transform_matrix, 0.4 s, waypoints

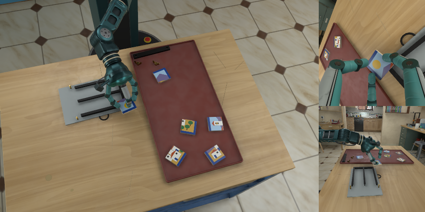R 492 -302 74, 56 -8 -82, -81 12 -57, 42, tips 0 -17 146, 31 18 153, -31 18 153. Base. Camera 907 -517 1028, -32 29 -90, 58 81 5
matrix: -0.146 -0.813 0.564 0.492 -0.989 0.122 -0.080 -0.302 -0.003 -0.570 -0.822 0.074; gripper: 0.042; thumb: 0.000 -0.017 0.146; index: 0.031 0.018 0.153; middle: -0.031 0.018 0.153
base: 0.000 0.000 0.000

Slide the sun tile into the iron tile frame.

matrix: -0.227 -0.802 0.553 0.423 -0.974 0.184 -0.133 -0.424 0.005 -0.569 -0.822 0.076; gripper: 0.027; index: 0.006 0.004 0.142; middle: -0.006 0.004 0.141
